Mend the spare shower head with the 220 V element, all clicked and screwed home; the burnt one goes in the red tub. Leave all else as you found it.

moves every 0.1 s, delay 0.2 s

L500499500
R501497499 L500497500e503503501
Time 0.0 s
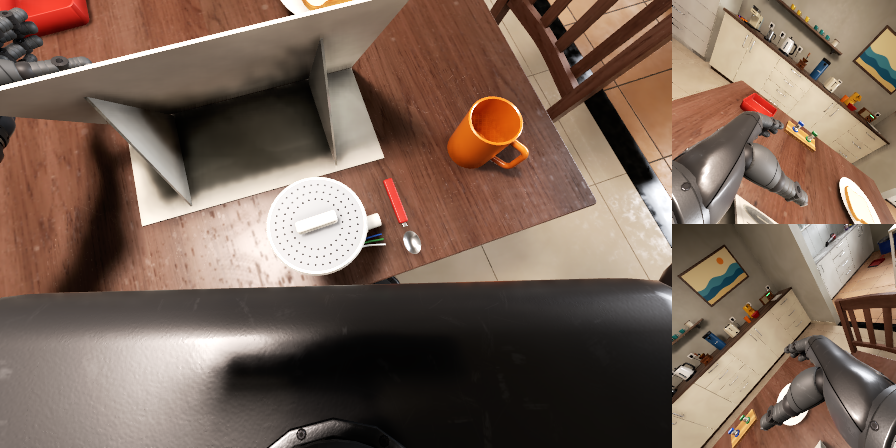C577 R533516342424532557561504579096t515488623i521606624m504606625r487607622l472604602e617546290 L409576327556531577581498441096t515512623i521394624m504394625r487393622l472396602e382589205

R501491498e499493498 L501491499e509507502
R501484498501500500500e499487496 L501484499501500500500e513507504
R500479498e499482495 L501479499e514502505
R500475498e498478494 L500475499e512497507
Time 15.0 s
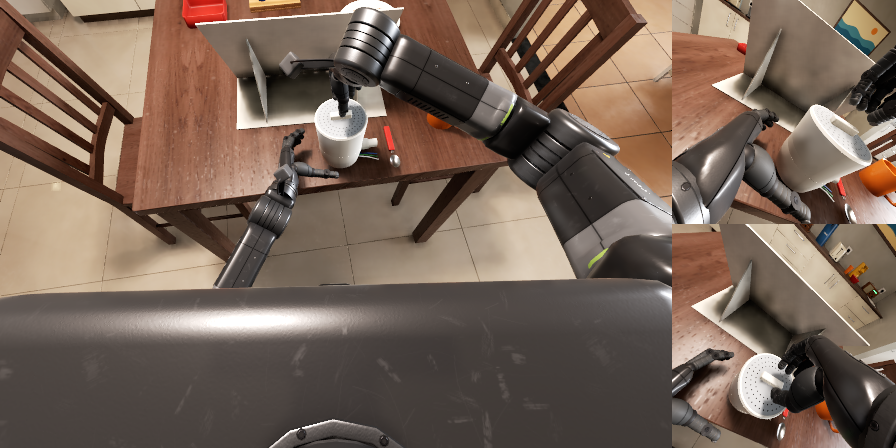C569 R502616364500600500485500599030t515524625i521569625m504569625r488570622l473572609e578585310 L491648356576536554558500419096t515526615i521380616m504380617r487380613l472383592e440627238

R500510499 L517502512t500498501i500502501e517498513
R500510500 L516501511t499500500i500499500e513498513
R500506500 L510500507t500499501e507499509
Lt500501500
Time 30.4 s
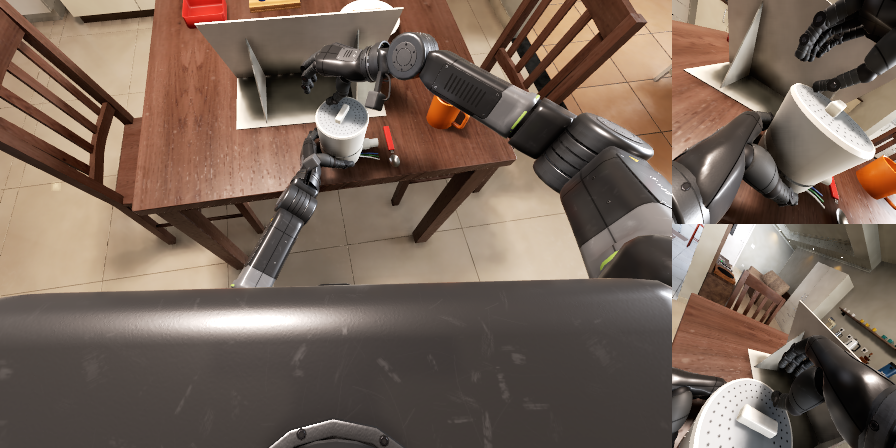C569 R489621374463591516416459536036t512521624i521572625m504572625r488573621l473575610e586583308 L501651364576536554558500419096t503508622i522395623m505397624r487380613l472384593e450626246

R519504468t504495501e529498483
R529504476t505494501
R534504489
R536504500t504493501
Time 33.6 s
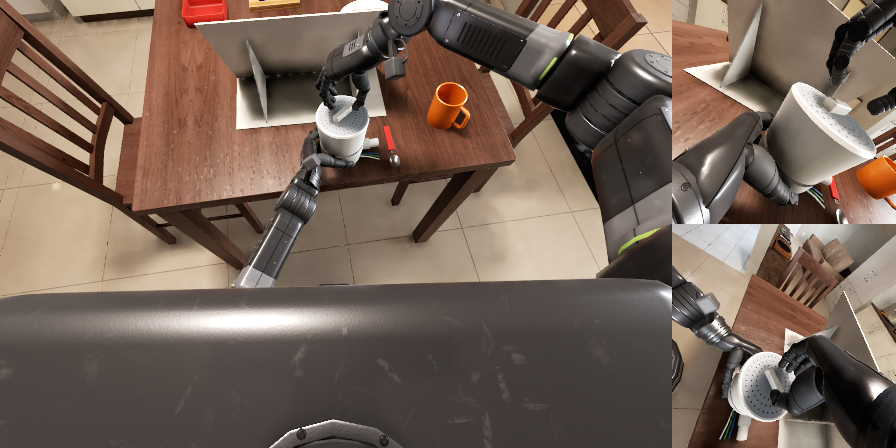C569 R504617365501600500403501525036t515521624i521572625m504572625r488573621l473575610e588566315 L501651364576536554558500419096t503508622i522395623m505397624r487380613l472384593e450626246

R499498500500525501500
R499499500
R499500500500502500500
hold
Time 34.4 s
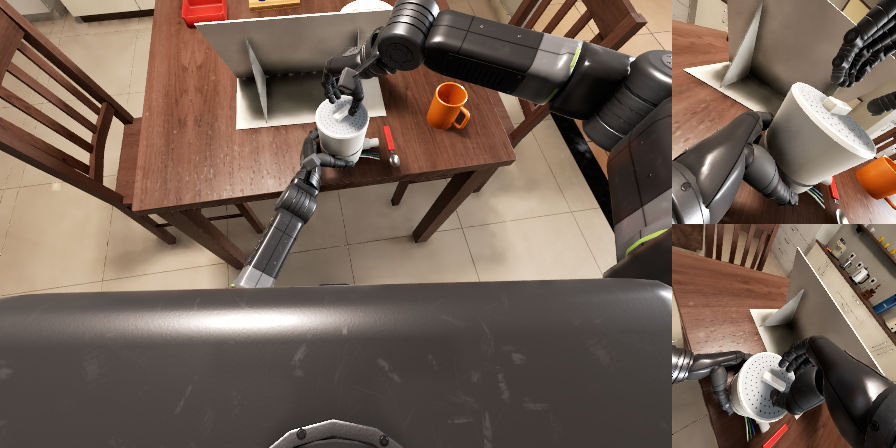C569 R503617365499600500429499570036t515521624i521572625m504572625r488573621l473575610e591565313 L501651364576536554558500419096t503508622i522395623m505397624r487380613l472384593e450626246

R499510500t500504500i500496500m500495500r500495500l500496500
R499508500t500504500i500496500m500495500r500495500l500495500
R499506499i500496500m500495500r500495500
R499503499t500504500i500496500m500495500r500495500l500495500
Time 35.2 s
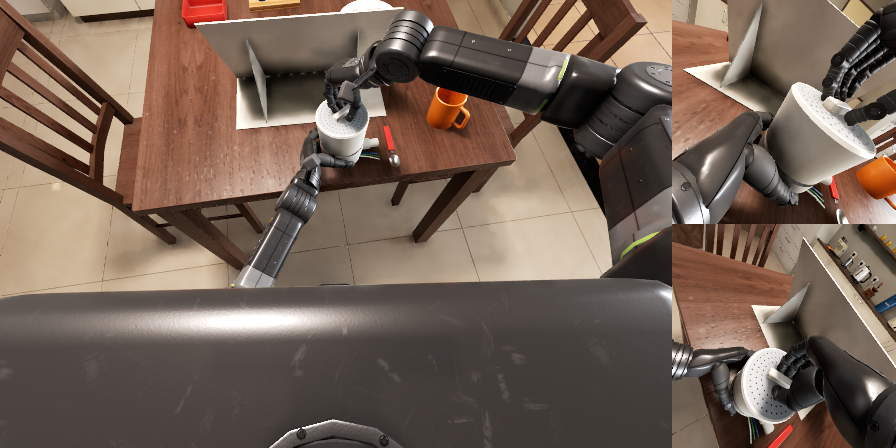C569 R503623366500600500429500570019t515528624i521563625m504562625r488561621l472565610e590568313 L501651364576536554558500419096t503508622i522395623m505397624r487380613l472384593e450626246

Rt500505500i500496500r500500499l500494500
Rt500506500i500501500r500501500l500494500
Rt500502500i500499500m500499500r500499500l500498500
R500501499t501511496i499494498m500496499r500498500l500501499
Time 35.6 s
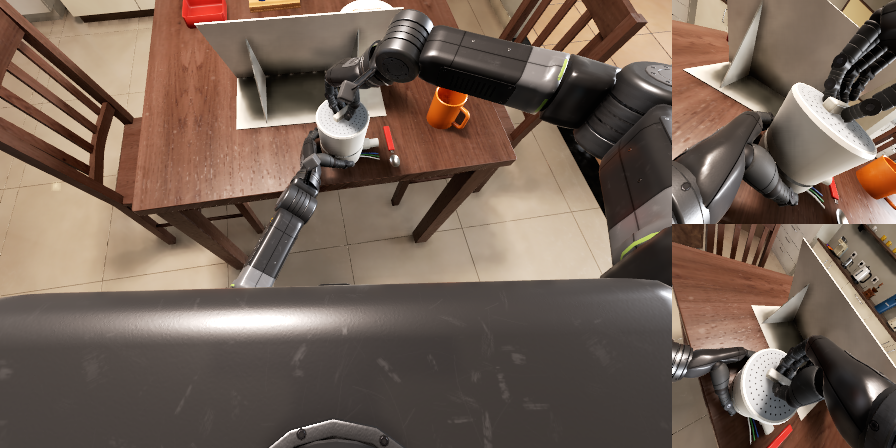C569 R503623366500600500429500570014t515532625i521560625m504561626r487558622l472559610e590568313 L501651364576536554558500419096t503508622i522395623m505397624r487380613l472384593e450626246

Rt502521492i499487496m500494498r500496498
R500499500t503528488i499484494m500492497r501494498
R500496500t503526489r501495498
R499494500t503527489i499483494m501492497l500499500
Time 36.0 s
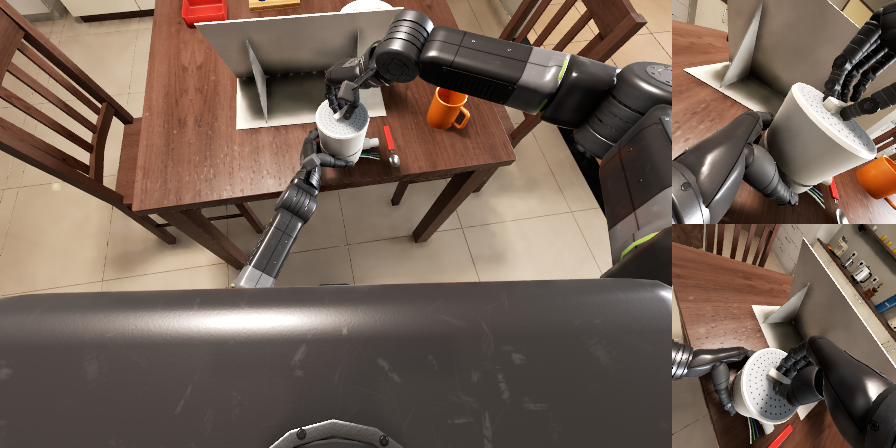C569 R503623366500600500429500570010t515535624i521559625m504560625r487558622l472556609e590568313 L501651364576536554558500419096t503508622i522395623m505397624r487380613l472384593e450626246

R499493499t502527488i499483493m501493497
R499493499
R500491500
R500482500e501488503
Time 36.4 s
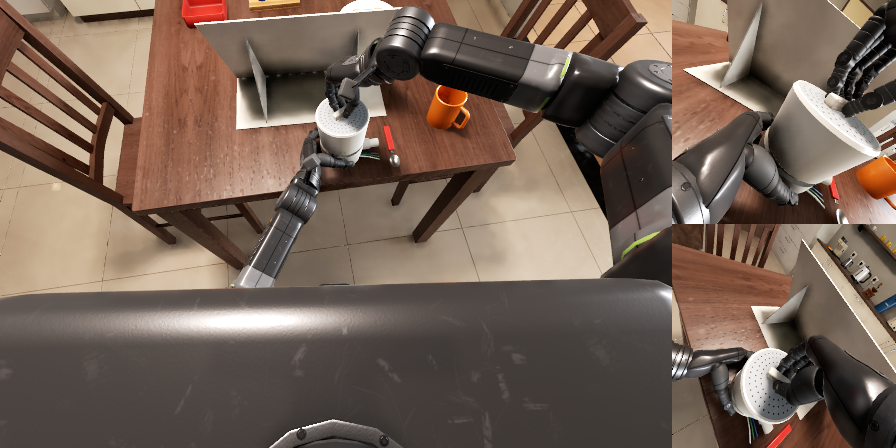C569 R503621365499600500429500570008t516536624i521559626m504559625r488557621l472556609e591567313 L501651364576536554558500419096t503508622i522395623m505397624r487380613l472384593e450626246

R498472499
R493460499500501499500
R486456498500502499500
R471464497500502500500
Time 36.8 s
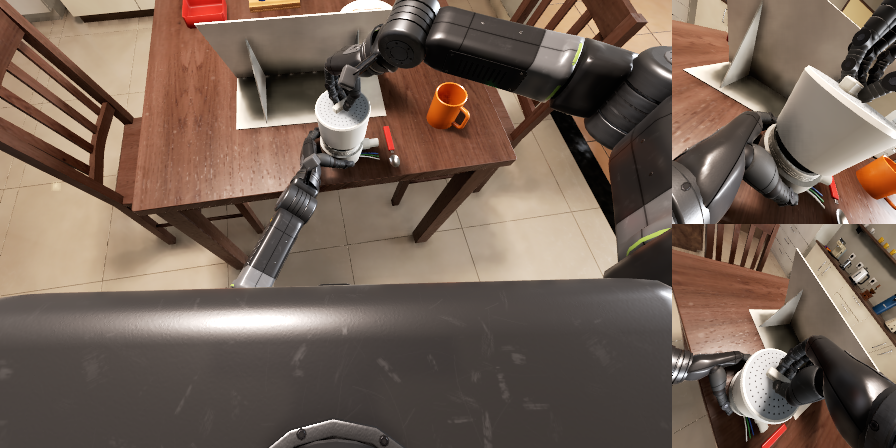C569 R503615365499600500429499570008t516536624i522559626m504559625r488557621l472556609e591563314 L501651364576536554558500419096t503508622i522395623m505397624r487380613l472384593e450626246

R457479495500503500500t500526489r500497499
R448491494e457494516
R446496494500502500500e453495514
R446499494500503500500e452498510
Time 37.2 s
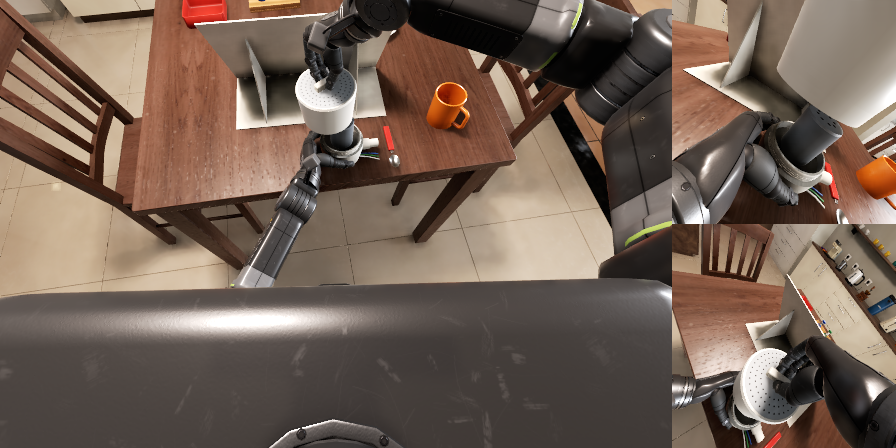C569 R492601364500600500431500573008t516536624i522559626m504559625r488557621l472556609e582557319 L501651364576536554558500419096t503508622i522395623m505397624r487380613l472384593e450626246

R446499494e450499507
R447499494501502500500e449498504
R448502494501502500500e451500500
R451512494500503500500e453505496
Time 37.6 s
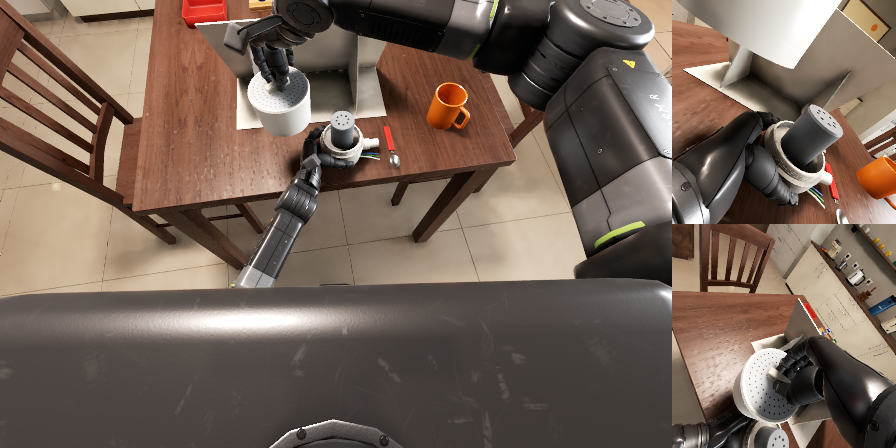C569 R469600362500600499434500575008t516536624i522559626m504559625r487557621l472556609e562556323 L501652364576536554558500419096t503508622i522395623m505397624r487380613l472384593e450626246

R459525495500503500500e458512493
R473538496501503500500e470519492
R487547498501502501500e484525492
R497552499500502501500e492528492
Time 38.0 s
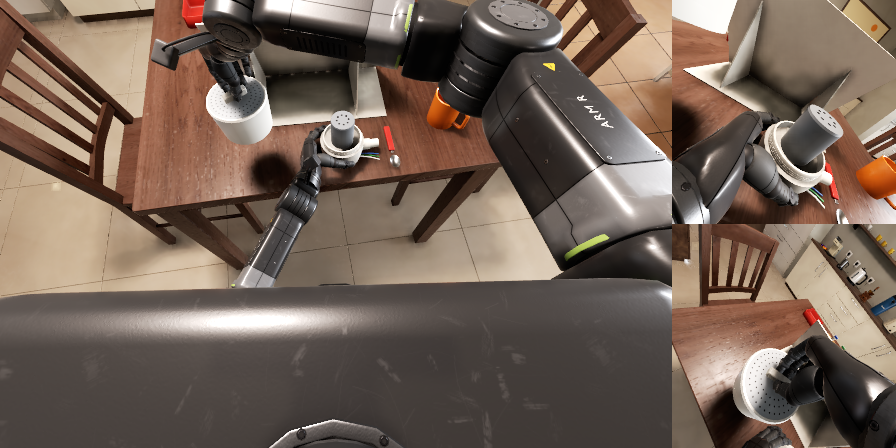C569 R449606360501600499436501577008t516536624i522559626m504559625r487557621l472556609e541558322 L502651364576536554558500419096t503508622i523395623m505397625r487380613l472384593e451626246

R501552499500502501500e494528491
R501545499501502500500e496524490
R501537499501502500500e494519492
R501526499
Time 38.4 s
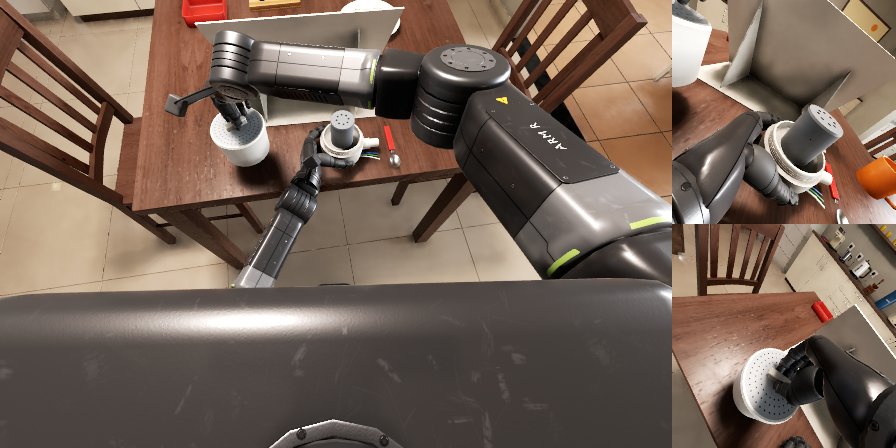C569 R445627360500600499439501579008t516536624i522559626m504559625r487557621l472556609e536569318 L501651364576536554558500419096t503508622i523395623m505397624r487380613l472384593e450626246

R501515500
R501506500
hold
hold
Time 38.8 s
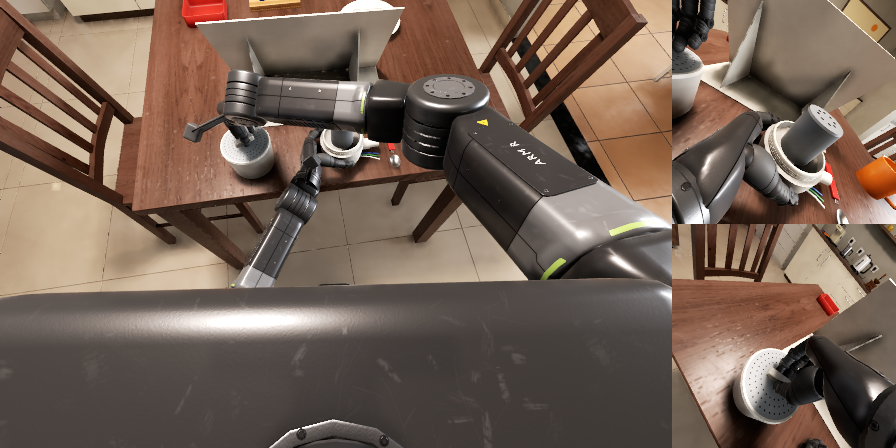C569 R446639360500600500440500580008t516536624i522559626m504559625r487557621l472556609e534575316 L502651364576536554558500419096t503508622i523395623m505397624r487380613l472384593e450626246

R501500499t499514495i499491497m500497498r500498500 L500499500t501483502i499511502m500507501
R501499499t500499500i500499500m500499500r500499500 Lt499500500i500500501m500500501
Ri500501500m500501500r500501500l500501500 Lt500501500i500499500m500499500r500499499l500499499
R501497499t500499500i500502500m500502500r500502500l500502500 L501498500t500501500i500499500m500499500r500498498l500498498e496500502
R501486499t500499500i500502500m500503500r500503500l500503500 L503497501499500503500t500501500i500498499m500498499r500497498l500497497e492499506
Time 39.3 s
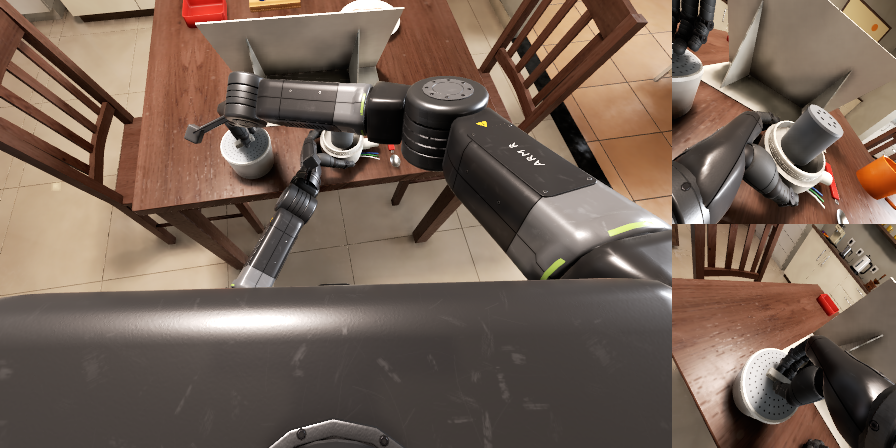C569 R446639360500600500440500580011t516534625i521560626m504559625r487557622l472556609e534575316 L501651364576536554558500419096t503509621i523394623m505396625r487380613l472384593e450626246

R501472500501500501500t500498500i500503500m500503500r500503500l500504500 L505495502497500506500t500502500i500497500m500497500r500496497l499497497
R504460500505501505500t500491500i500508500m500508500r500510500l500511500 L506494504495500507500t505506500i499494499m499493498r500492493l498494493
R511457499508503509500t499487500i500513500m500512500r500513500l500516501 L507495504494500508500t511511497i499492497m499488495r500492493l498494493
R526465500509504509500t499484500i500516500m500516500r500517500l499516501e543494509 L507495504495500508500t512512495i498492495m499488493
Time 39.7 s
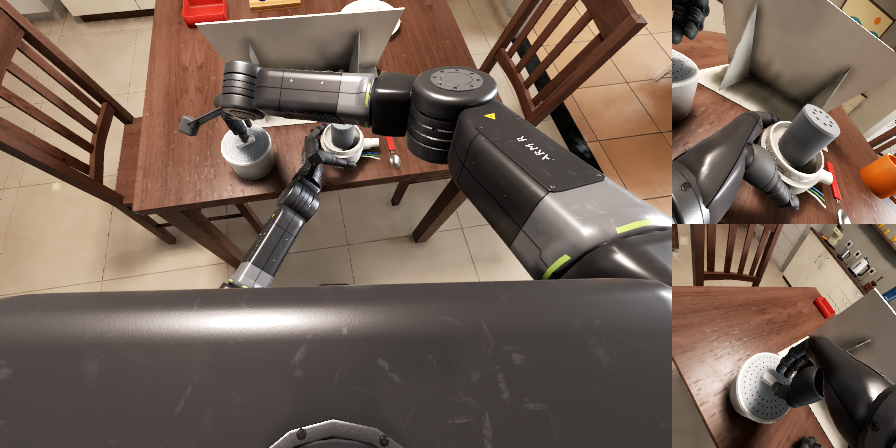C569 R446632360499600502441498580016t516532625i521563626m504563625r487560622l472559609e536572317 L503651365574542553559500419096t503513621i523390622m505393624r487376611l471380590e448626248

R540478501509504508500t499483500i500517500m500518500r500518500l499519500e550497506 L507495503496500506500t511510494i499495495m500494495
R549490503508504506500t500482500i500517500m500518500r500518500l500519499e555504500 L505497501497501504500t504503498i499495494m500499499
R552496503507503505500i500511500m500511500r500513500l501514498e554507495 Lt500498500i500499497m500502501
R552500503504503503500e551504493 L500500499500500500500t500497501i500501500
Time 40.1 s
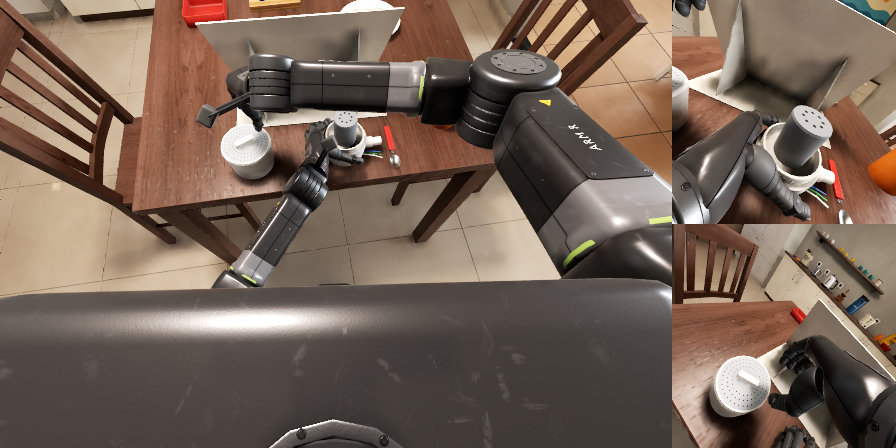C569 R457619361487598516446480582054t515513625i521582626m504582625r487581622l471582610e552570320 L505650366569552550559500419096t516526616i521383618m504382618r487369604l469375583e447625254

R550500504501503500500l501501500 Lt501498501i500502502
R550499505496503496500l501499501 Lr500501501l500501501
R549499506491503493500l501500500 Lr500503503l501502502
R549498506489503492500l500501500e530478496 Lr500504504l501503503
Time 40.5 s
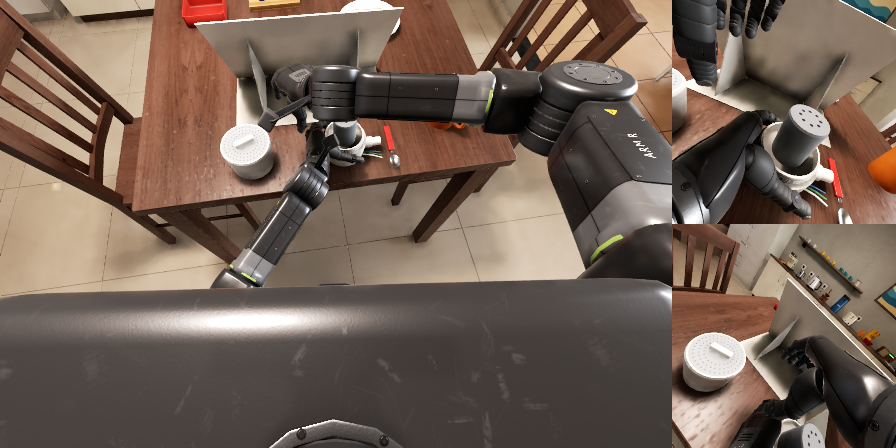C569 R479619363485597520451475583072t515503625i522590626m504590625r487591622l472592608e573571318 L505650366569553549558500419096t517523617i521383617m504383619r487369604l469375583e446625254

R546500506489503492500e525479496 L499499500r500505504l501503504
R534507504490503494500e515488497 Lr500505504
R521514502492502495500 Lr500505503l501503504
R509510501495501497500 Lr500504503l501504504
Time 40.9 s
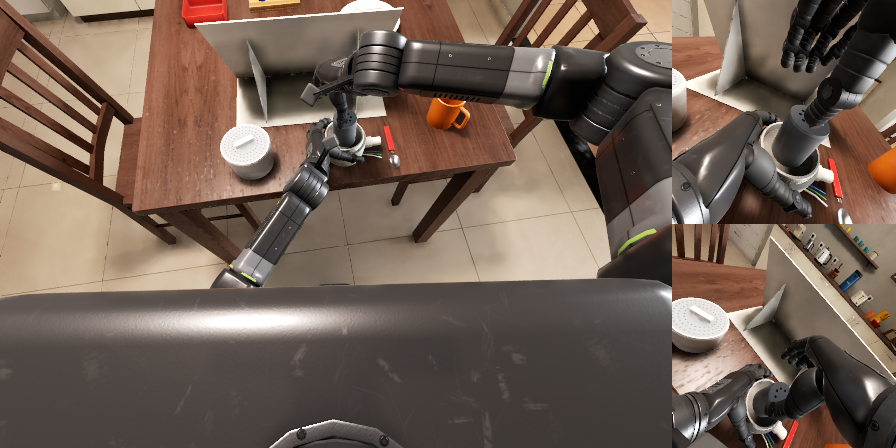C569 R499620365496600506453493588072t515503625i522590626m504590625r487591622l472592608e586564316 L504650367569553549558500419096t517523617i521384618m504383619r487374609l470378587e446625254

R502503500 Lr500504503l501504504
Lr500504504l501504504
Lr500505504l500504504
hold
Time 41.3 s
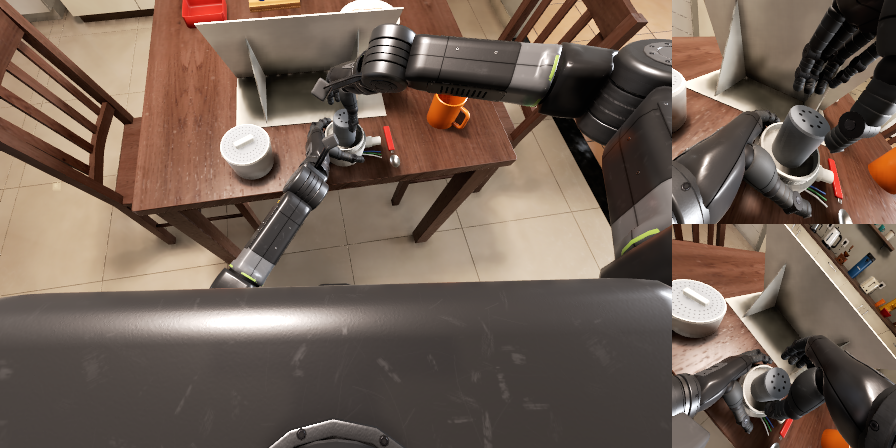C569 R503623365499600500454500589072t515503625i522590626m504590625r487591622l472592608e588563315 L504650367569553549558500419096t517523617i521384618m504383619r487378612l471382591e446625254

Lr500502501
R501504501 L501499500t498496502i500505504m500505504r500505503l500504503
R503513503 L504499503t498491505i500511506m500511506r500510506l500509506
R504518503 L505498505t498489506i500513507m500512506r500512505l501511507
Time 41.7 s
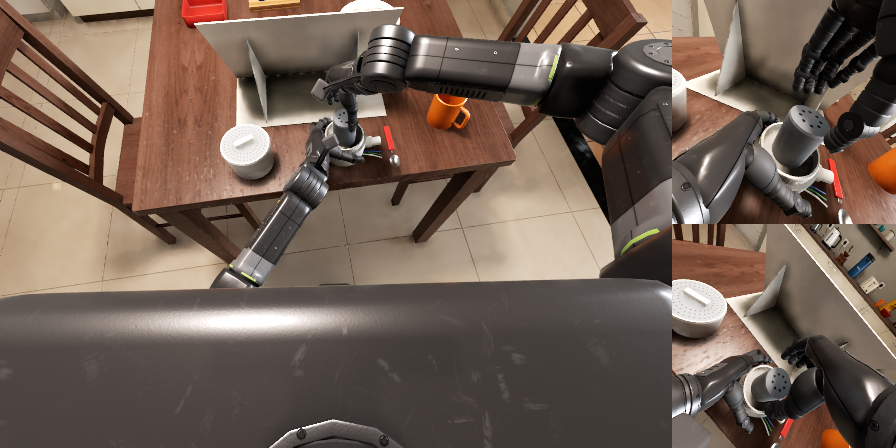C569 R503623365500600500454500589072t515503625i522590626m504590625r487591622l472592608e588563315 L504650367569553549558500419096t517523617i521384618m504384619r488383616l471386595e446625255

R503518502 L503498503i500504502m500513503r500512503l501510506
R502515501 Lt500499500i500503501m499500500r500506501l500505503
R500514500 Lt500476506i499514505m500502500
R499510499 Lt500456506i499524506m500506501
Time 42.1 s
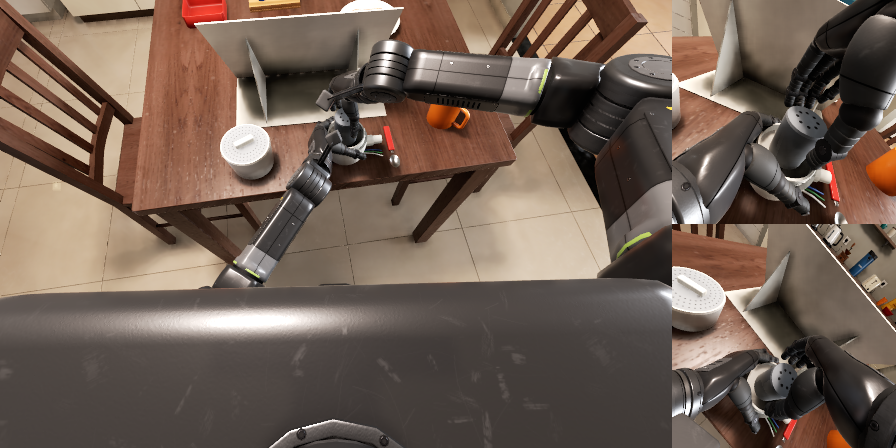C569 R504631367500600500454500589072t515503625i522590626m504590625r487591622l472592608e587566314 L506649368569553550558500419096t515520620i521388622m504395625r488397621l472398603e448625256

Lt501443501i499529505m500514501
Li499529505
R500499500 Lm500516501r500510502
Lt500454499i498529505m500518501
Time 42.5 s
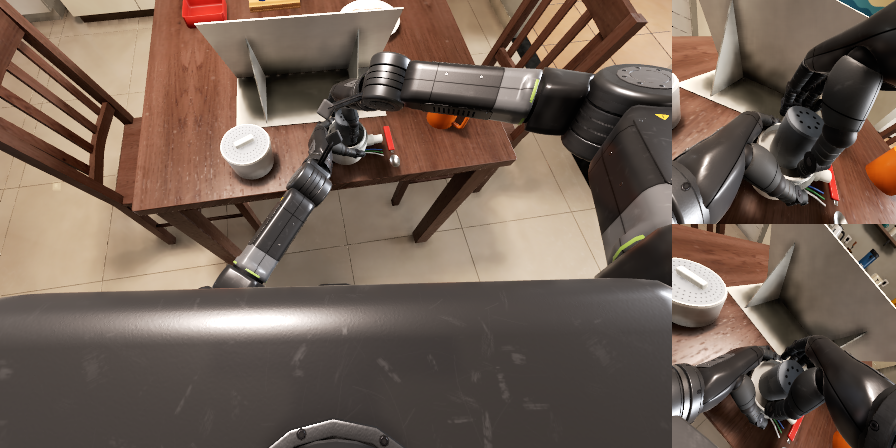C569 R504634367500600500454500589072t515503625i522590626m504590625r487591622l472592608e587569314 L506649368569553549558500419096t516511623i522394624m504395625r488396621l472399604e448625256

hold
hold
hold
hold
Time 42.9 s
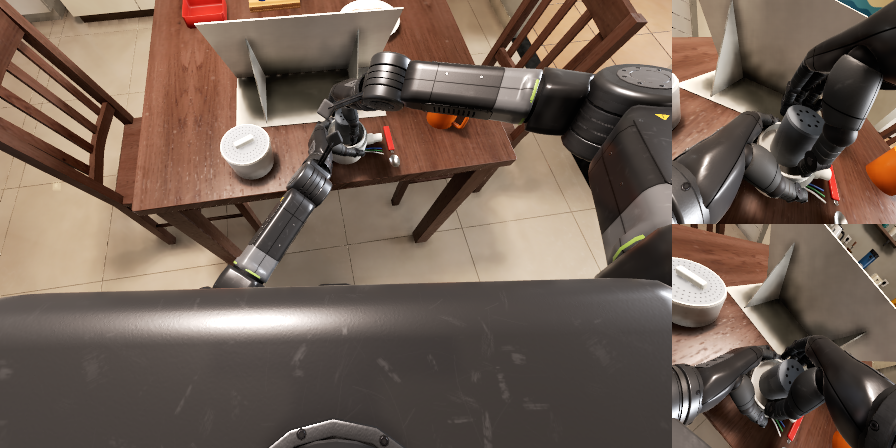C569 R505634367500600500454500589072t515503625i522590626m504590625r487591622l472592608e587569314 L506649368569553550558500419096t517509623i522393623m504393625r487396621l472399604e448625256

hold
Lt498455499m501519501r501510502
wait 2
R502499503t500504500i499497500m500494500r501495500l500494501 L499503499
R504499506t500510500i499491500m500489500r501490500l500488501 L499505499
R503499505t500511500i500490500m500488500r500489500l500489500 L499507500t496454499r502511502
Rt500510500i500491500m500489500r500489500 L499509500
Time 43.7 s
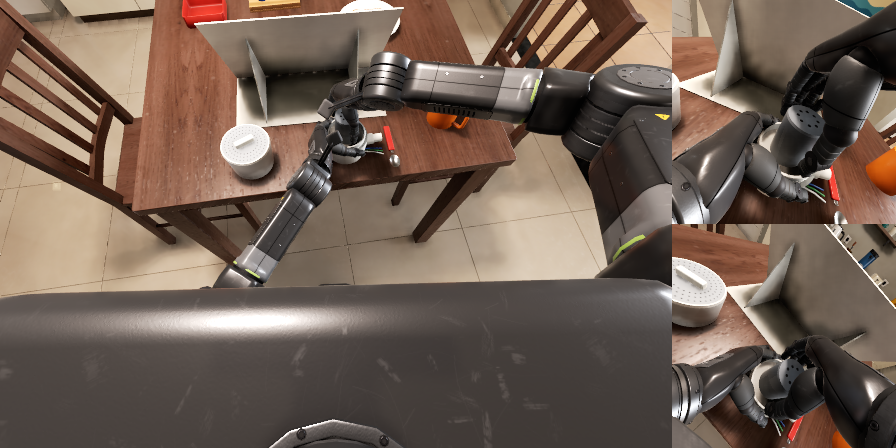C569 R505634367500600500454500589072t515503625i522590626m504590625r487591622l472591608e587569314 L506649368569553550558500419096t517510623i522392623m504393625r487396622l472399604e448625256

Rt500509500i500491500m500498500r500495500l500500499
Rt500509499i500496499m500497499r500497500l500499500
Rt502528493i500487497m500492497
Rt504544485i499478495m500486496
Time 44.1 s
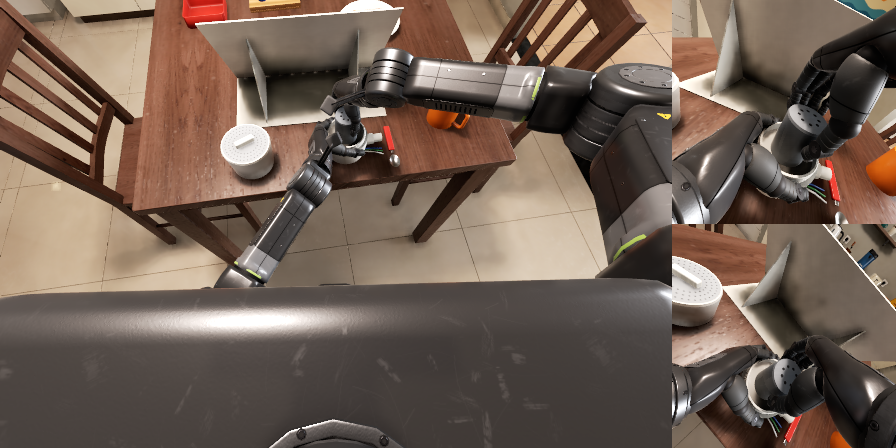C568 R506634369499600500454500589050t515514625i521580626m504579626r488577622l473579609e587569315 L506650369569552550558501419096t518509623i523393623m504394625r488396622l472399604e448625256

Rt504543484i499476495m501485496 Lt493455499i496529505m501519502
Rt505545483i499472493m501480495r500497500l500498500
Rt504542484r500494500l500495500
Rt504538487i499475495m501482496l500495500 L500508499
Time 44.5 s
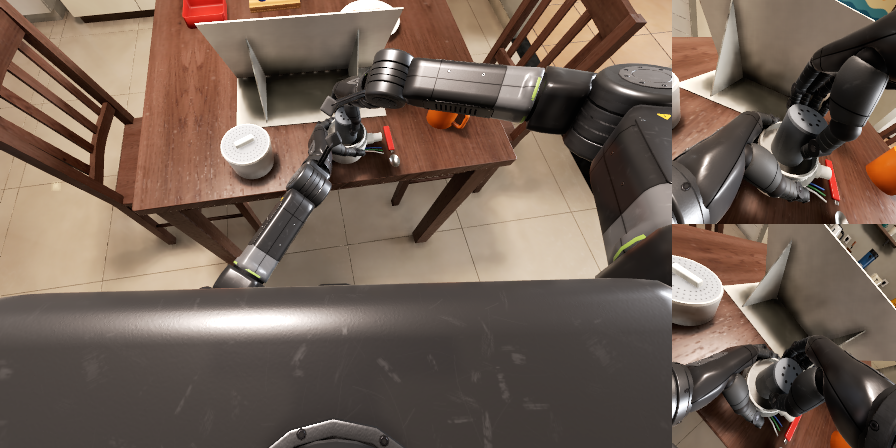C568 R506634369500600500454500589047t515518624i521579625m503579625r488576622l473578609e587569315 L506650369569552550558501419096t519510623i523393623m504393625r488396622l472399604e448625257

Rt503533490i499479496m501484497
Rt502528492i499482497m501487497 Lt492456499m501520501
Rt502524495i499485498m501488498
R500499501t501520496i499487498m501489498
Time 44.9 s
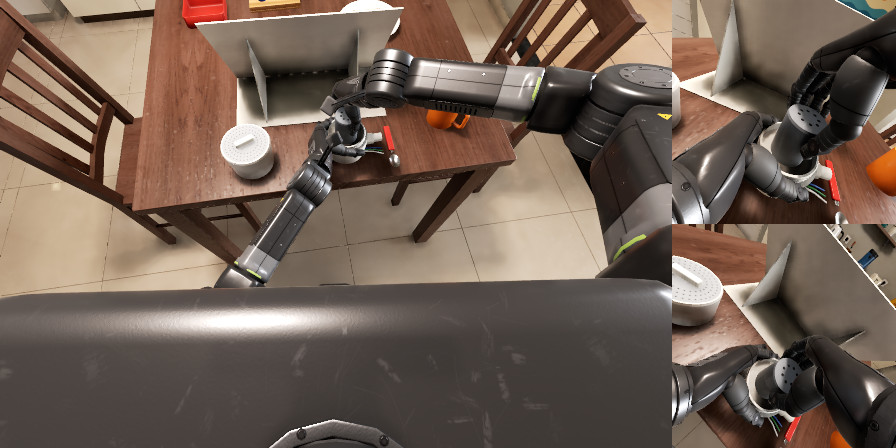C568 R506634369500600500454500589047t515517624i522579625m503579626r488571622l473573609e587569315 L506650369569552550558501419096t518509623i523393623m505393625r488396622l472399604e448625256

R500497501t501519496
R500494501t501518497i499488499
R499492501t501520496i499487498
R500492500t501526494i499485497m501488497 Lt492457499
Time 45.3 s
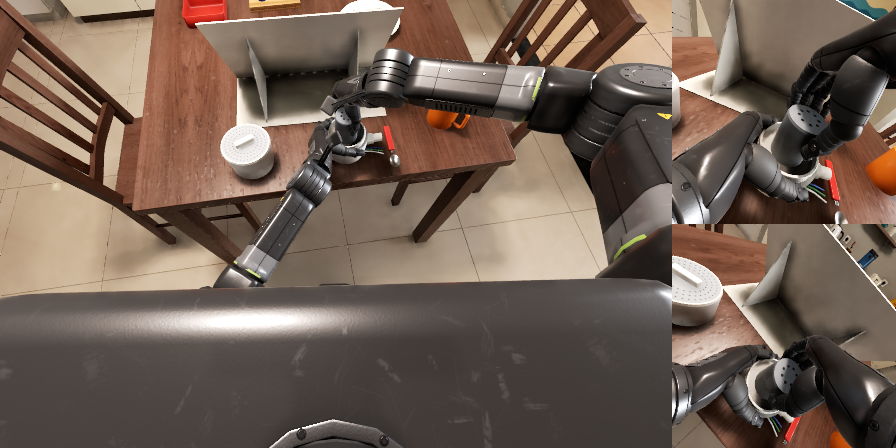C568 R506634369500600500454500589048t515516624i521579625m504578626r488570622l473573609e587569314 L506650369569552550558501419096t517509623i523393623m505394625r488396622l472399604e448625257

R500493500t502528493i499485497
R500493500m501488497e500493502
R499493500t502529493i499484497
R499494501m501487497
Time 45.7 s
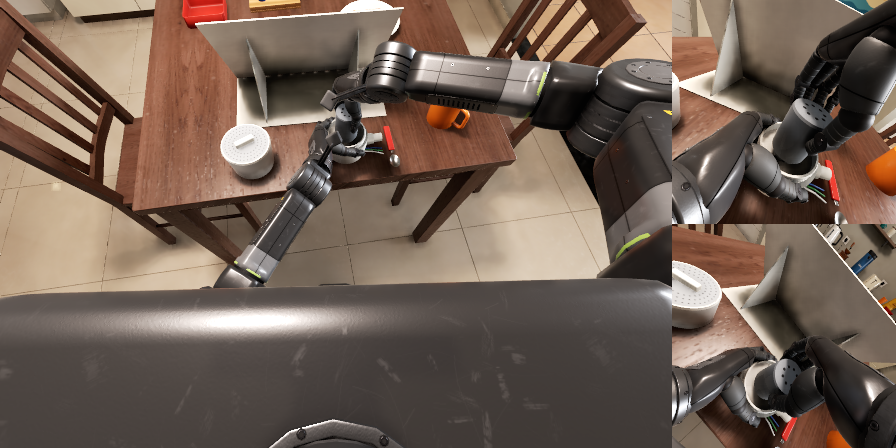C568 R506632369500600500454500589047t515516624i521578625m504578626r488570622l473573609e588567315 L506650369569552550558500419096t517509623i523393623m505393625r488396622l472399604e448625257

R500497501
Rt502528493
Lt492458499m501520502r502511502
Rt501527494i499485498m501488497
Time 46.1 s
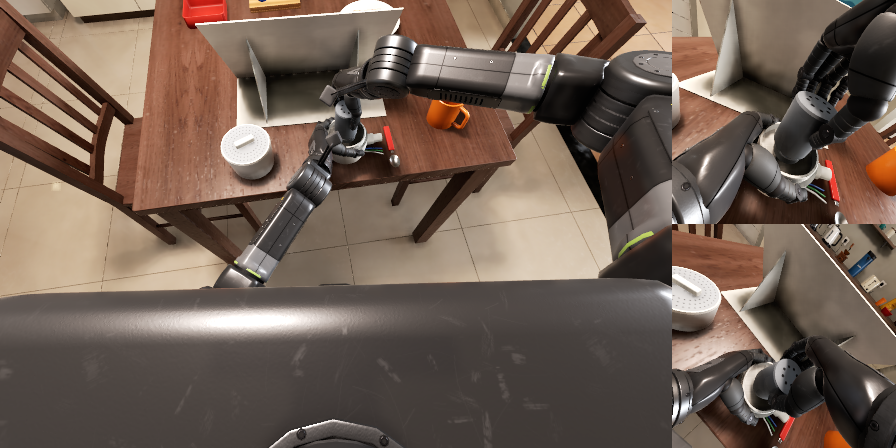C568 R506629369500600500454500589047t515516624i521578625m504578626r488570622l473573609e588565315 L506650369569552550558501419096t516508623i523393623m505394625r489397622l472399604e448625257

hold
hold
Lt493458499m501522501
R500500502t501525495i499486498
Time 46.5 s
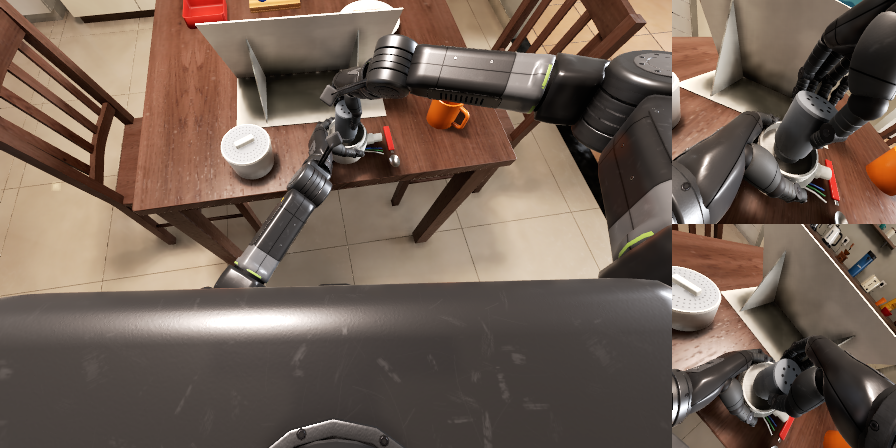C568 R506629369500600500454500589047t515516624i521578626m504578626r488570622l473573609e588565315 L506650369569552550558501419096t515509623i523392623m505393625r489396622l472399604e448625257

hold
Lt494460499i495530505
Rt501525495
R499500501
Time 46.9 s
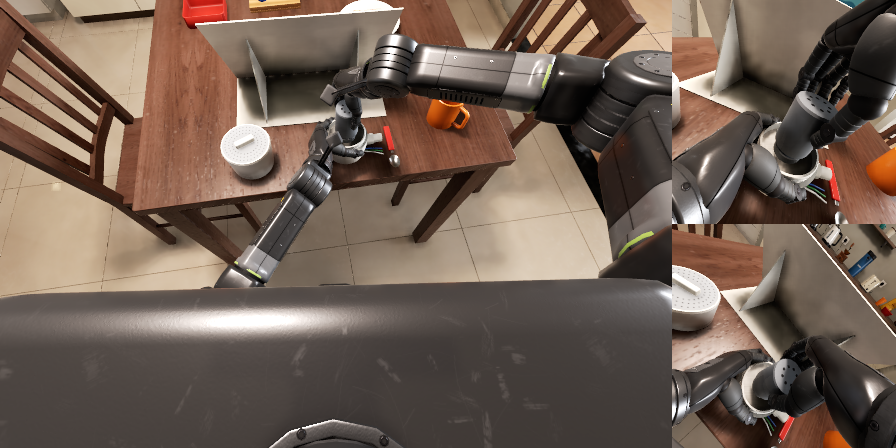C568 R506629369500600500454500589047t515516624i521578626m504578626r488570622l473573609e588565315 L506650369569553550558501419096t515507623i523393623m505393625r489396622l472399604e448625256

R499493501
R500480500 L499507500t496459500r501512502
R502467501 L499506500
R506458501500502500500 L499505500
R519461500500503499500 L500504499
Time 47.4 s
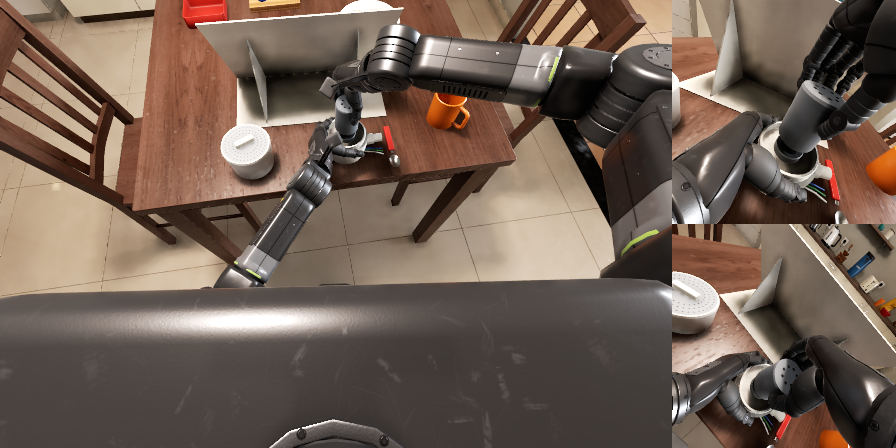C568 R506624369500600500454500589047t515516625i521578626m504578626r488570622l473573609e588564315 L506650369569553550558501419096t515508623i523393623m505393625r489396622l472399604e448625256

R537474499500503499500e530482487 L500503499
R551488499499503500500e538487479
R556496499e539494474 L500503499
R556499499500502500500e538495471 Lt498458500r501512502
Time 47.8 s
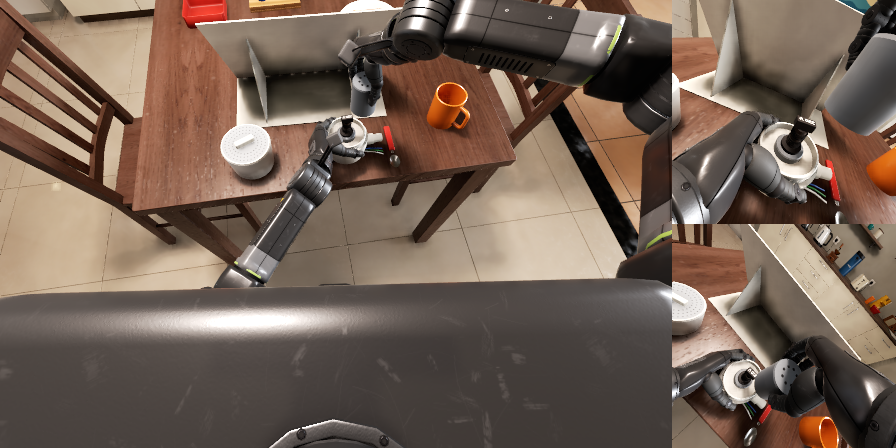C569 R517610369500600501458500591047t515516625i521578626m504578626r488570622l473573609e596556313 L506650368569553550558501419096t514510623i523393623m505394625r489396622l472399604e449625256

R556501499500503500500
R554505499500503500500
R550514499500503500500 Lt499460500i495529505
R541528499499504499500
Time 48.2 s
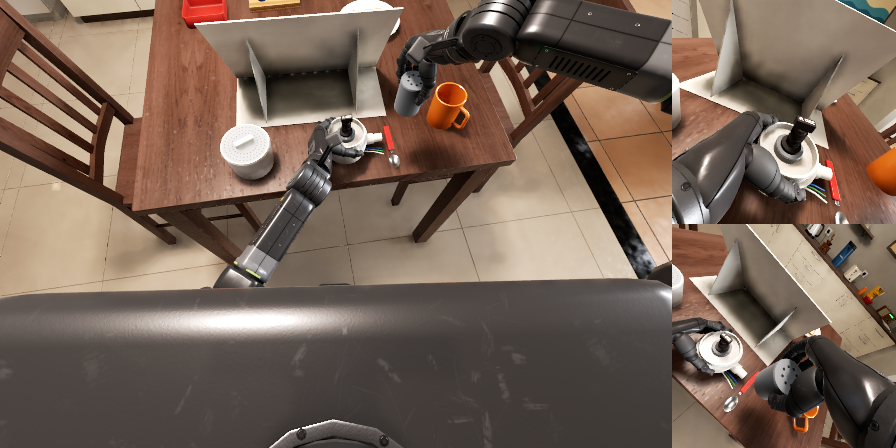C569 R541610369500600500461500592047t515516625i521578626m504578626r488570622l473573609e612553301 L506650368569553550558501419096t515507623i522393623m505394625r489397622l472399604e448625256

R528542499499504499500
R514551500500503500500e500517496
R505555500500503500500e495519501
R500552500 Lt500458500m501522502
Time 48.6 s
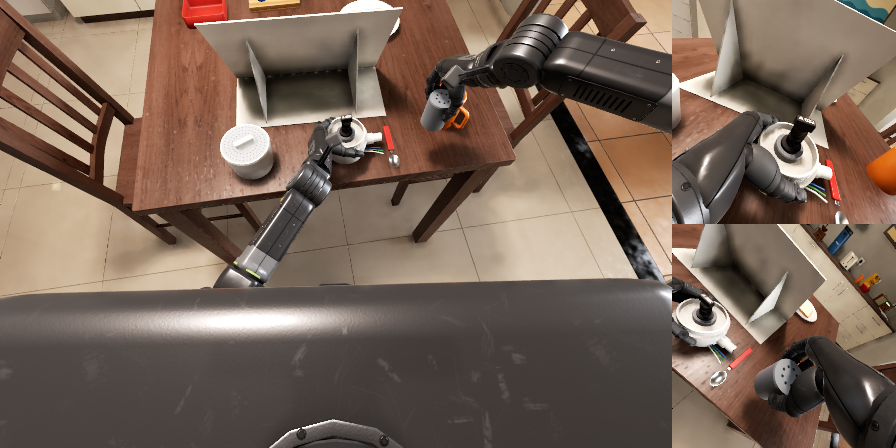C568 R556624368500600499466501594047t515516625i521578626m504578626r488570622l473573609e619557292 L506650368569553550558501419096t515509623i522392623m505393625r489396622l472399604e448625256

R499547500500502500500
R499534500501502500500
R499523499
R499511500
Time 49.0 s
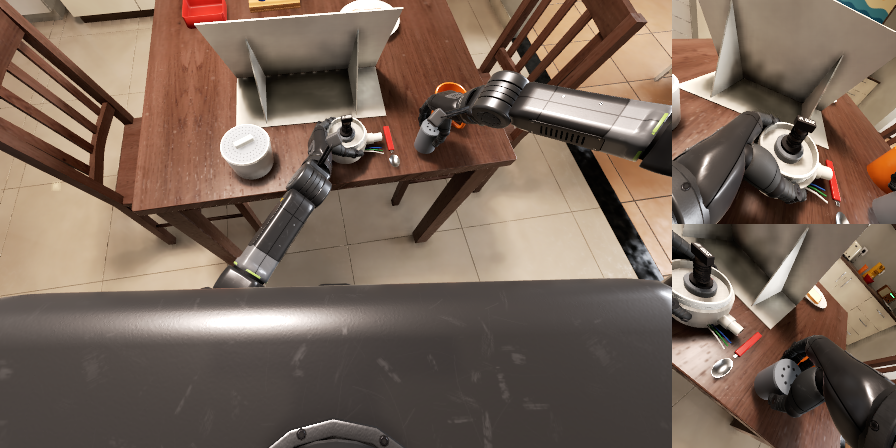C569 R557646368500600499469501595047t515516625i521578626m504578626r488570622l473573609e616566293 L506650368569553550558501419096t515508623i522393623m505394626r489397622l472399604e448625256

R499504500
hold
hold
Rt501513498i499493499m500494499 Lt500458500i495529505
R499500500t500501500i500500501m500499500 Li495530505
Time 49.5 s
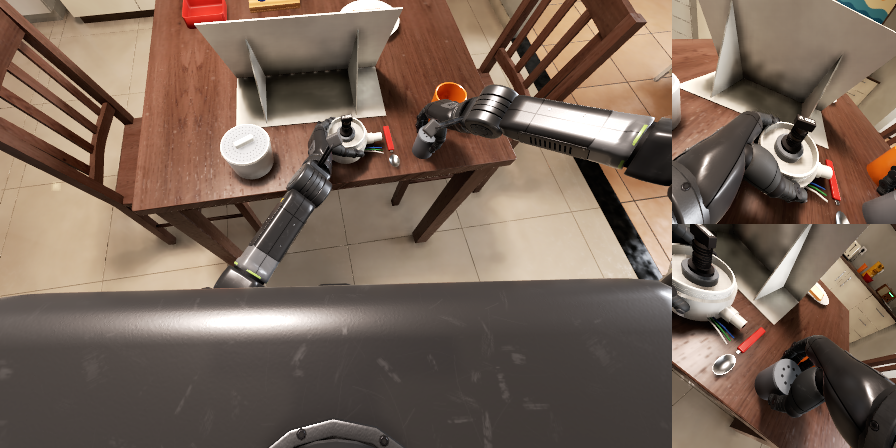C568 R557650369500600500469500595047t515515625i521578626m504577626r488570622l473573609e615569293 L506650368568553550558502419096t516507623i522392623m505393626r489397622l472399604e448625256

Rt500499500i500501500m500501500r500501500l500501500
R499497500t500499500i500502500m500502500r500502500l500502500
R499485499t500499500i500502500m500502500r500503500l500503500
R500471500t500498500i500503500m500503500r500504500l500504500
R500459500502501500500t500492500i500507500m500508500r500512500l500513500e510480496
R498453499505501500500i500507500r500514500
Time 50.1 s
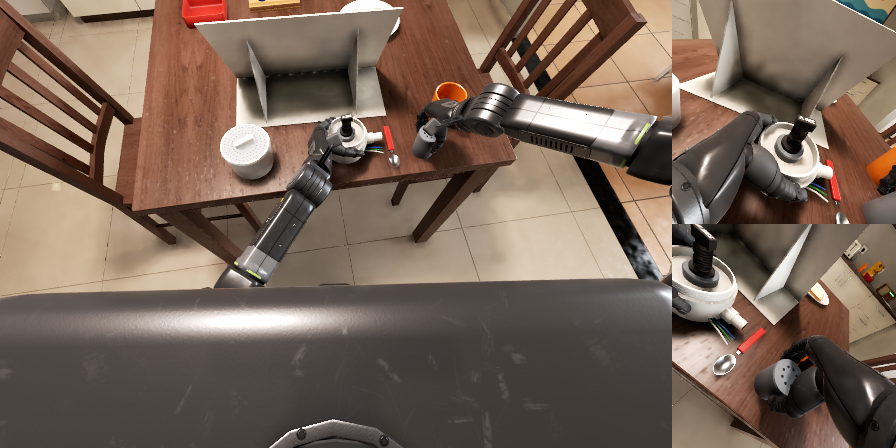C569 R557647368500600500469500595052t515513625i521580626m504580626r488572622l472574609e615568293 L506650368568553550558502419096t516509623i522393623m505393626r489397622l472399604e448625256

R492451498509501500500t500495500r500512499
R485453498512502500500i500501499m500502499l501502500
R470468499511503501500l501501500
R455483500509503503500t500501500l500502500
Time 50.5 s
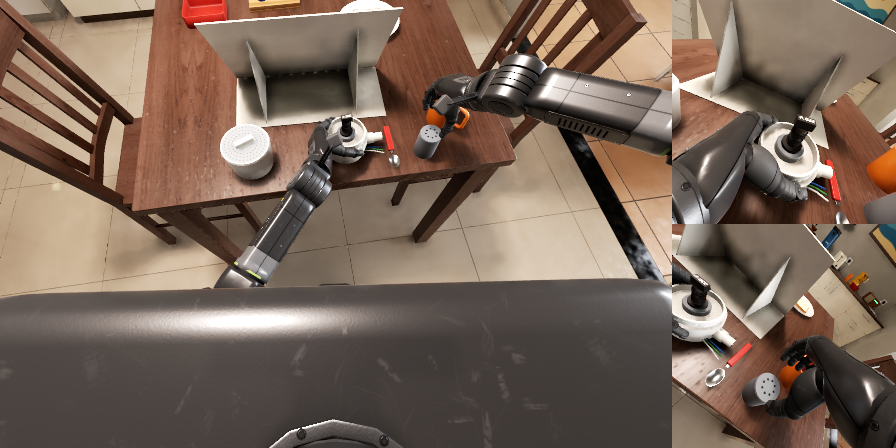C569 R556629368500600508471492595067t515506625i521587626m504587626r487586622l472587609e620561290 L506650368568553550558502419096t516507623i522393623m505393626r489397622l472399604e448625256

R446494500507502504500e477517522
R445498501505502503500e471516526
R445500501499502501500e464511531
R444500502492502500500e456506536
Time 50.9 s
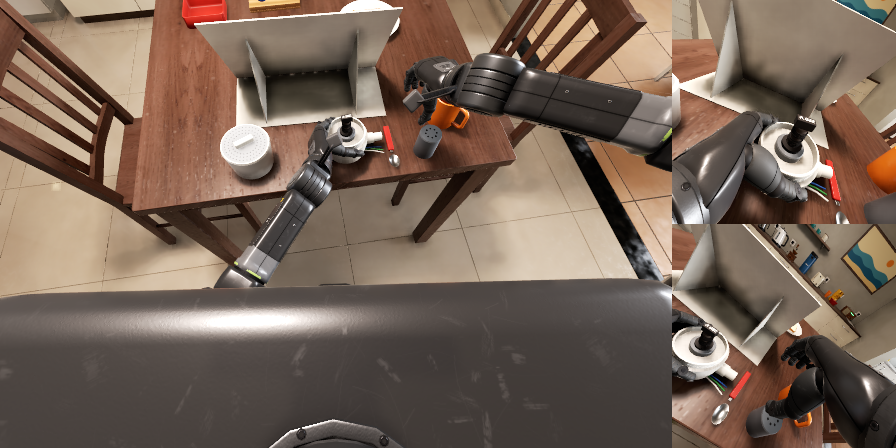C569 R540619368497598522475478594066t515506625i521587625m504588625r487588621l473589609e615565295 L506650368568553550558502419096t516509623i522392623m505393626r489397622l472399604e448625256

R445500504488502499500e452501535
R448502503487502498500e450500531
R462510502489502498500
R478519501491502497500
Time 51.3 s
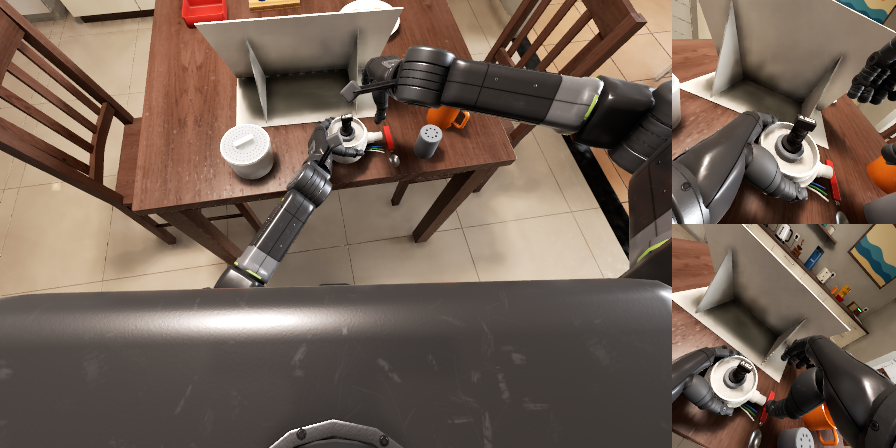C569 R517620369497599513478486597066t515506625i521587625m504588625r487588621l472590609e597568309 L506650368568553550558502419096t516507623i522393623m505393626r489397622l472399604e448625256

R492515501494501498500
R497505500
hold
hold
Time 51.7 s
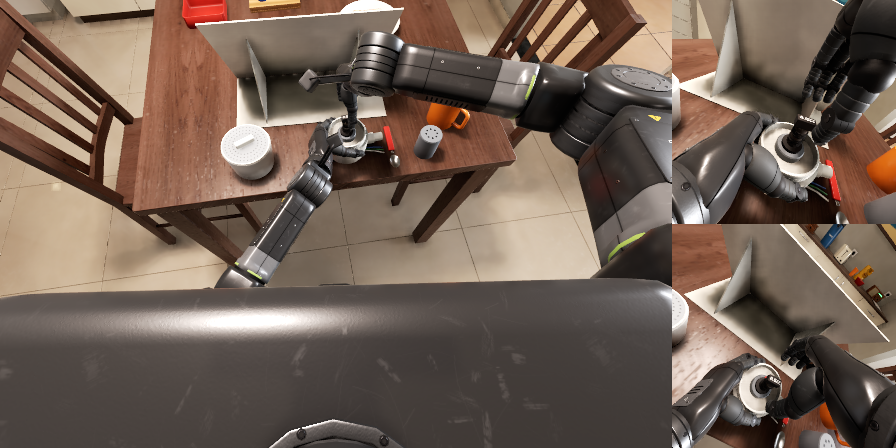C569 R506626369500600500480500598066t515506625i521587625m504588625r487588621l472590609e584570315 L506650368568553550558502419096t517509623i522392623m505393626r489397622l472399604e449625256

hold
hold
R500505500t500504500i500494500m500495500r500494500l500496500 Lt499462500i495528505m502521501r501511502
R500511500 Lt498464501i495526505m502520501
